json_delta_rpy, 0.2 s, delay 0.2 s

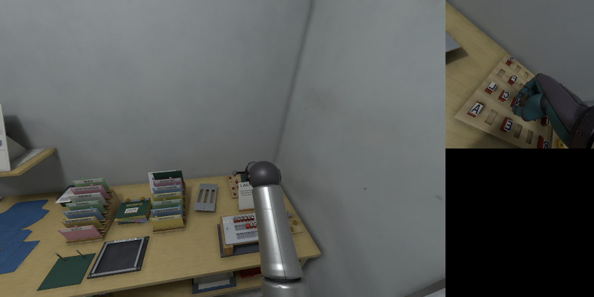R 738 -47 33, -11 -1 -99, 99 9 -11, 7, tips 15 31 125, 16 62 125, 6 44 74, -10 40 66, -21 39 59. Base. Camera 32 147 784, 84 -6 -54, -7 -100 0

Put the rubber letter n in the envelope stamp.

{"arm": {"position": {"x": -0.7, "y": 1.0, "z": 23.7}, "grip": 0.00, "thumb": {"thumb_x": 0.1, "thumb_y": 1.4, "thumb_z": -1.1}, "index": {"index_x": 0.1, "index_y": -0.4, "index_z": -1.1}, "middle": {"middle_x": 0.0, "middle_y": 0.2, "middle_z": -1.1}, "ring": {"ring_x": 0.0, "ring_y": 0.0, "ring_z": -1.1}, "little": {"little_x": 0.8, "little_y": 0.1, "little_z": -1.2}}}
